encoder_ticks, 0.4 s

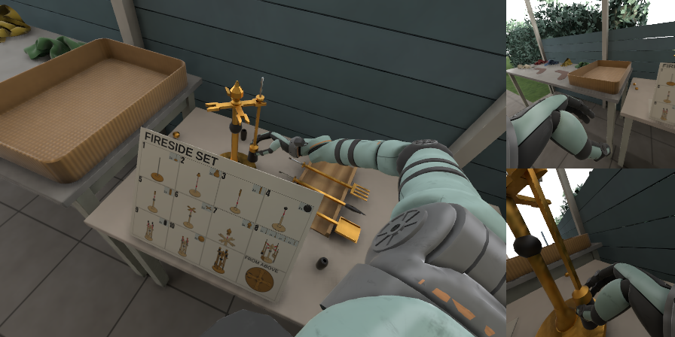R joints 23 72 -48 69 10 37 113, 519 -438 88, 35 83 -44, 93 -38 3, 22, tips 11 21 104, 20 56 105, 5 55 105. L joints 9 79 1 101 133 -64 24, 459 358 261, -11 -64 -76, -99 17 0, 46, tips 13 -10 105, 18 -68 105, 3 -69 105. Torso joints 231. Base. Head -39 44. Camera 127 -52 634, 46 -46 -76, -62 -78 9
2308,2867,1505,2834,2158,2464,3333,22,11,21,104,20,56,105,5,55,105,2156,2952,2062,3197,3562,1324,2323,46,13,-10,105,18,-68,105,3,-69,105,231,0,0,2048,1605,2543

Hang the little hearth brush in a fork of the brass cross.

2312,2851,1504,2830,2159,2454,3328,7,16,43,97,18,42,101,5,47,102,2156,2951,2062,3197,3562,1324,2323,47,13,-10,105,18,-68,105,3,-69,105,231,0,0,2048,1605,2543
